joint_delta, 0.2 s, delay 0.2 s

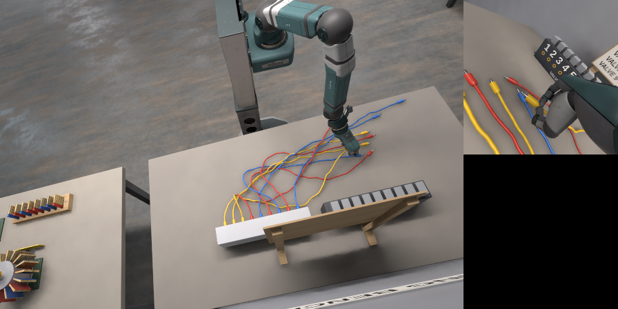R joints 61 62 113 -32 6, 319 -433 873, 6 2 -100, 40 -91 0, 0, tips 18 38 106, 19 54 108, 7 45 63. Torso joints 817. Base. Camera -51 -922 2004, -12 45 -89, 98 -10 -18

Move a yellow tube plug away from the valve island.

R508489655360506500t501515491i502486491m500500500 B500500500
